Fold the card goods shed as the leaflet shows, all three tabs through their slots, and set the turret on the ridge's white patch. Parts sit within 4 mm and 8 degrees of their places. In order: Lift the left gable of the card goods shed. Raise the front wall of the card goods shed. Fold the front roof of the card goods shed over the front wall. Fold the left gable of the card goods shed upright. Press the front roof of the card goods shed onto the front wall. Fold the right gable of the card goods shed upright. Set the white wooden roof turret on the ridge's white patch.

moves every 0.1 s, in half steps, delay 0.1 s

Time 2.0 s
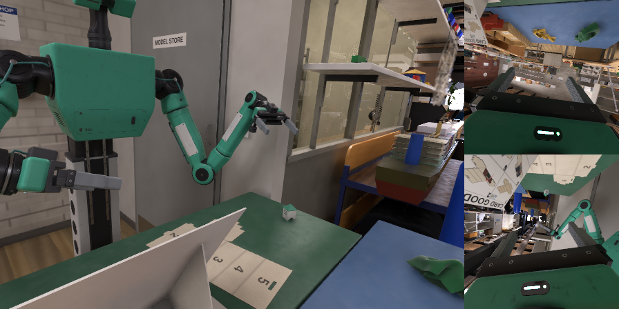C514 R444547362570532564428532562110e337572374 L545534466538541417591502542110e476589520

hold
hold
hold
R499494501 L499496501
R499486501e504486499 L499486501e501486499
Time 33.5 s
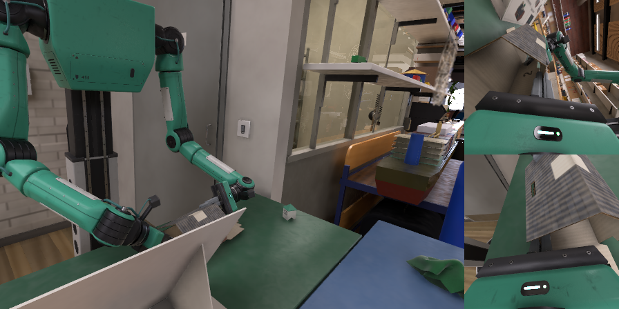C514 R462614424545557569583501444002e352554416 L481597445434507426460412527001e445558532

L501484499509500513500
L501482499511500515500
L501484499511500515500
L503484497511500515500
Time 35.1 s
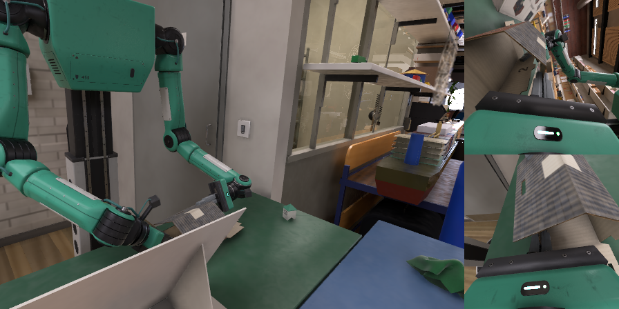C514 R462614424545557569583501444002e352554416 L478596447434507426464410524001e441558534

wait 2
L509502495
R499500501 L516504488499500496500
L513504491497500494500
L504504496497500494500
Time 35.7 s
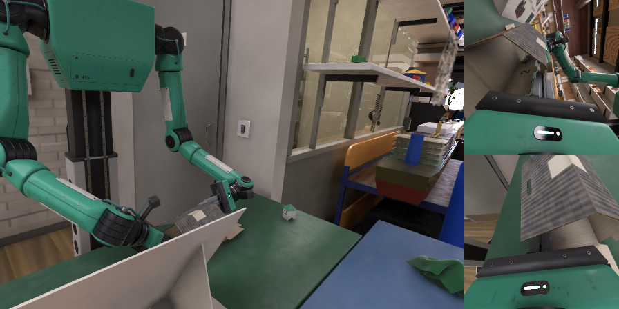C514 R462614424545557569583501444002e352554416 L480597446434507426463410524001e444558532

L497504500496500493500
L496502501496500493500
L496502501495500494500
L497502500496500496500
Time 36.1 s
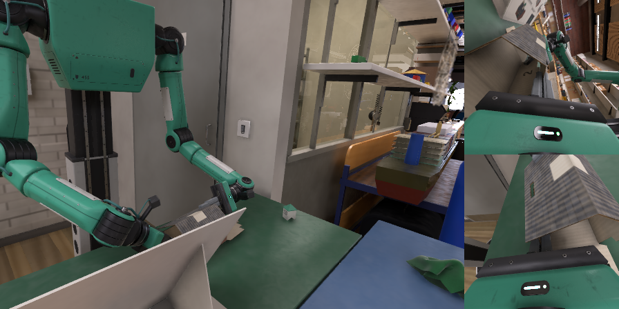C514 R462614424546556569583501444002e352554417 L480598445434508425459413527001e444558532

L497502500497500494500
L497502500496500493500
L499502501
L499502501496500496500
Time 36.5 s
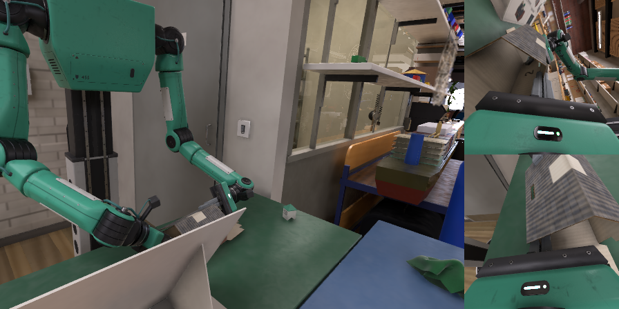C514 R462614424546556569583501444002e352554416 L480599445434508425456415529001e444558532

L497500500497500494500
L499500499497500494500
L499502499
L500502500497500497500
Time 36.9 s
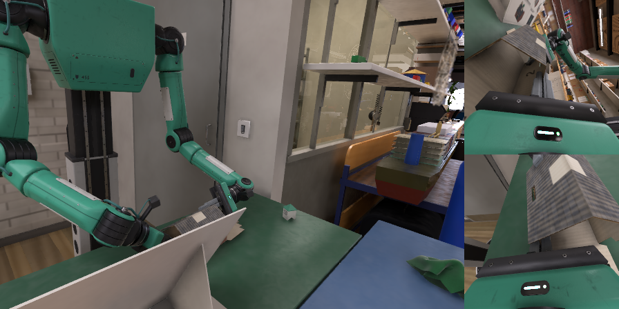C514 R462614424546557569583501444002e352554417 L480599445434509425454417531001e444558532

hold
hold
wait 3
L497498500501498501500
L499496499503498503500
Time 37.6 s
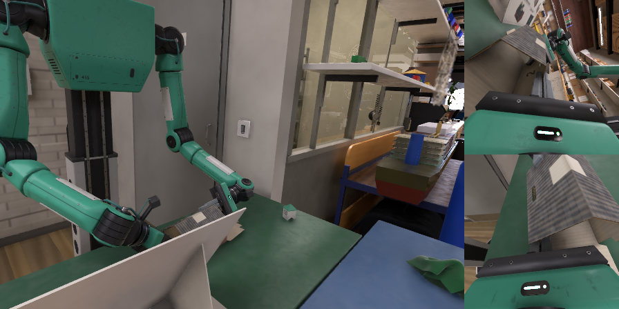C514 R462614424546557569583501444002e352554416 L480599445434509425453417532001e445558532

L500492500504500504500
L500490500505500506500
L499490499504500507500
L499490499505500509500
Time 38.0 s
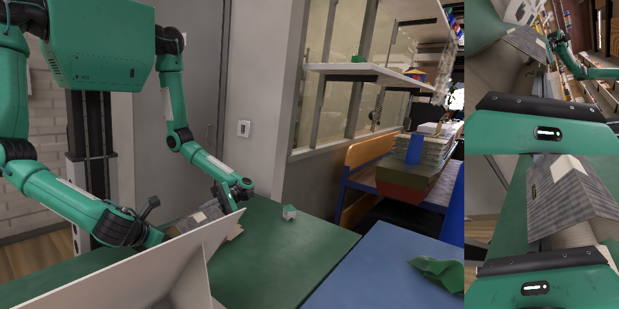C514 R462614424546556569583501444002e352554417 L481598445434508425457414529001e445558532

L499486499507500510500
L500486500508500512500
L501486499509500513500
L503484497511500515500
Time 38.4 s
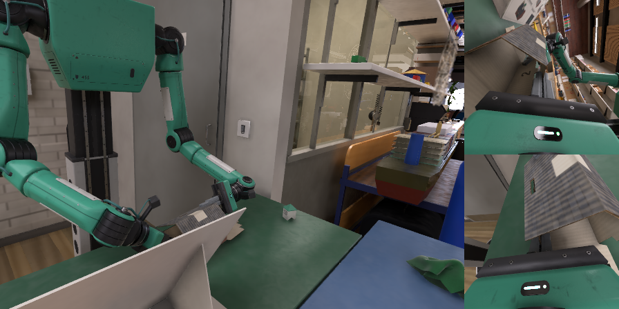C514 R462614424546556569583501444002e352554417 L481596445433507426464410524001e445558532

L503482497511500515500
L501484499509500513500
L497492500
L493500504499500499500
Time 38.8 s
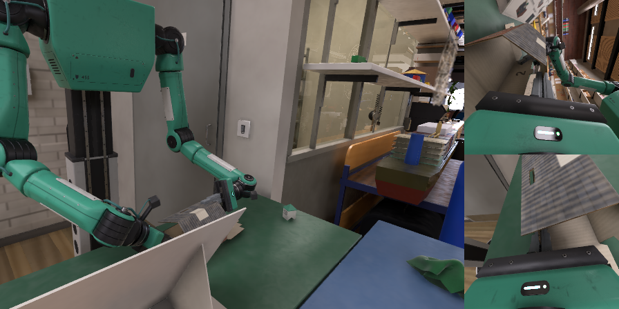C514 R462614424546556569583501444002e352554417 L482593444433505426474405517001e445558531

L487506507495500491500
L484510509491500487500
L484512509491500487500
L487510507493500490500
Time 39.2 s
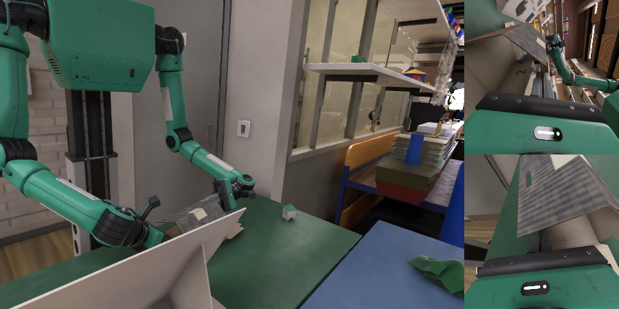C514 R462614424546556569583501444002e352554417 L480594445433506426470407520001e444558533

L493504504496500493500
hold
hold
hold
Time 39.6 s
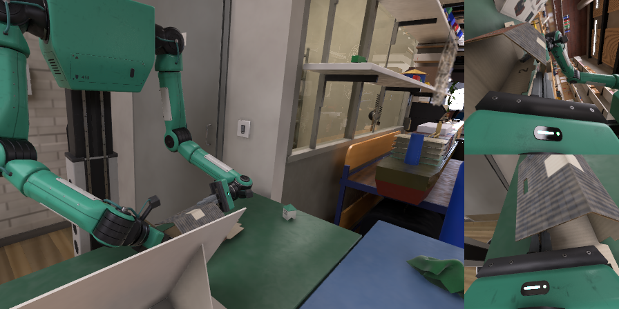C514 R462614424545556569583501444002e352554416 L479596446433507426465409523001e443558534

hold
L504502496497500497500
R499500501497500500500 L512506492495500494500
L509506495495500491500
L501504499496500493500
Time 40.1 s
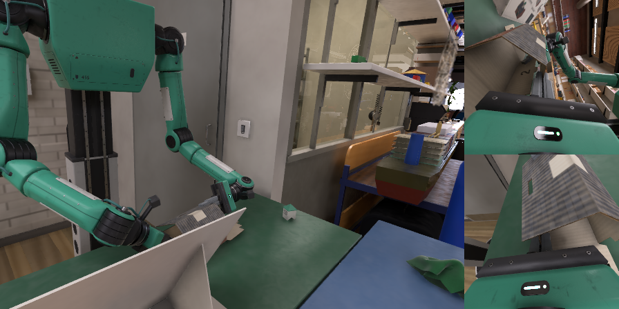C514 R462614424546557568583501444002e352554416 L481597445434507426463410525001e444558532

L496504501496500493500
L497502503496500493500
L499502501495500494500
L499504501496500496500
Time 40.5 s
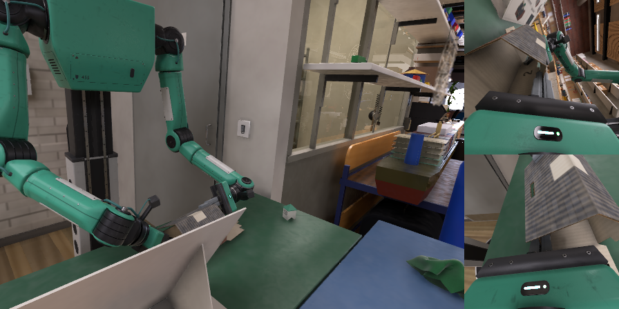C514 R462614424546557568583500444002e352554417 L480598445434508425459413528001e444558532

L497502500497500494500
L497502500496500493500
L497502500
L497500500496500496500
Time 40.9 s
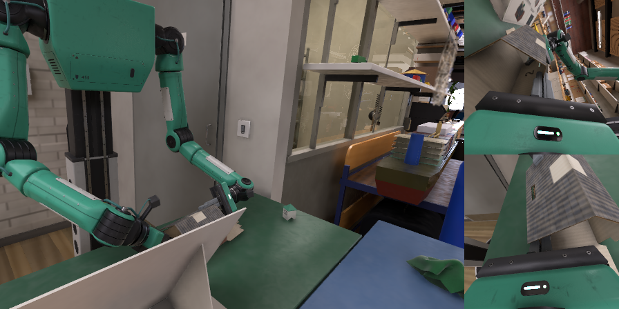C514 R462614424546557568583500444002e352554417 L480599445434508425456416530001e445558532

L499500501
L499502501499500496500
L500502500499500496500
L500502500497500497500
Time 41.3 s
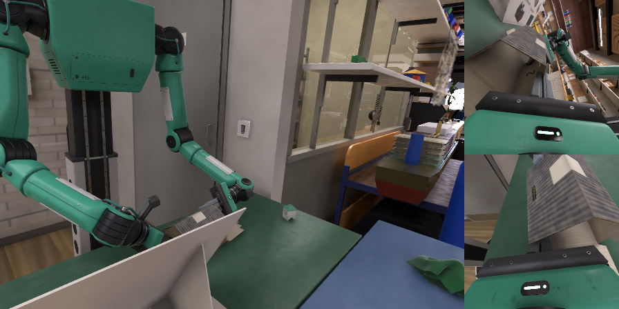C514 R462614424546557568583500444002e352554417 L480599445434508425454417531001e445558532

L500502500497500497500
hold
hold
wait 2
L500500500500498497527
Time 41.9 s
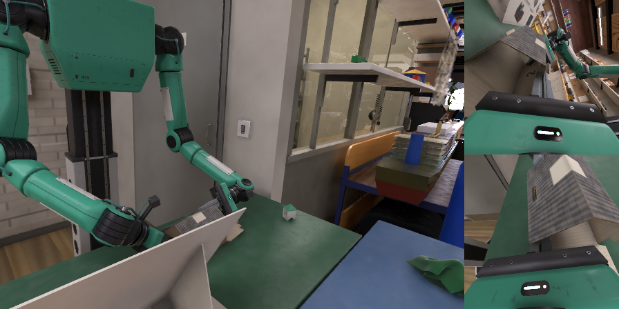C514 R462614424546557568583501444002e352554417 L480600445434508425453418532001e445558532

hold
L497500500499500499500
hold
L501498504500500497500
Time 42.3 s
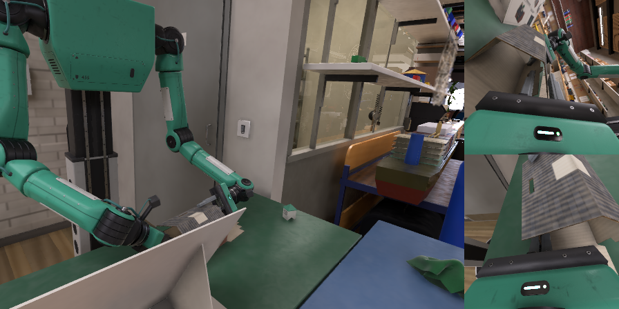C514 R462614424546557568583501444002e352554417 L480600445434509425453418532028e445558532

L505496509502498490500e493502504
L512496516504494480500
L516496523504494472503
L520494528505494468506
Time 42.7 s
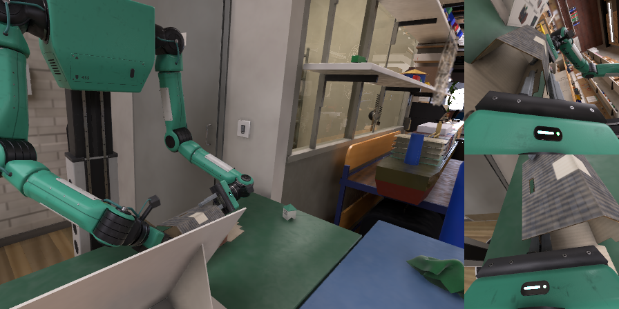C514 R462614424546557568583501444002e352555417 L482600447437514424446421530028e443558534

L522494526507494463500
L520494525507496463504
L518494522508500465500
L519496520508504465507
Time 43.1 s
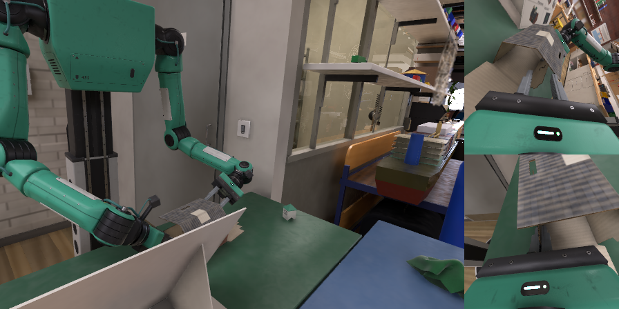C514 R462614424546557568583500444002e352555417 L487598453447536423424439524039e440558542

L522498521508506465500
L522500521510508466505
L522498521511510465500
L522496521511510465507
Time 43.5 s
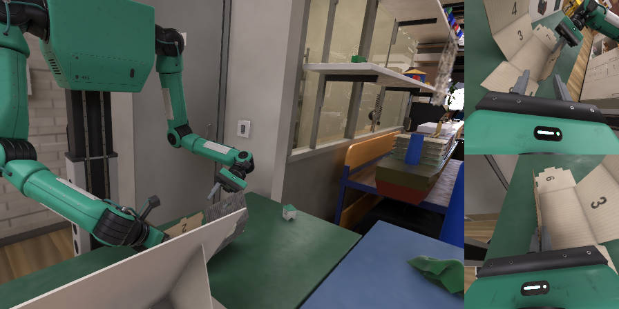C514 R462614424546557568583500444002e352555417 L492598457455555429412459524051e442557549

L522498521511508465500
L522502521512510466500
L522508521514514471500
L522518521515516472500e527492508
